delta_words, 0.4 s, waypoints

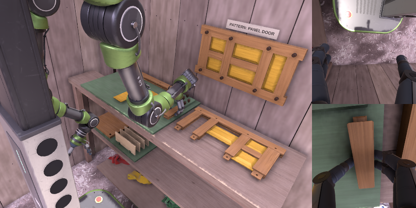R 134 694 1008, 2 100 -2, 73 -3 -69, 31, tips 0 -24 145, 12 24 146, -12 24 146. L -400 956 890, -12 98 -13, -68 -17 -72, 126, tips 0 75 145, 12 -74 147, -12 -74 147. Base. Camera 1574, 3 54 84, 100 -5 0

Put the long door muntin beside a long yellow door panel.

R right 1 up 3 away 1 cw 1 close 17t500515495i500488497m500488496 L right 0 tipaway 0 B500500500
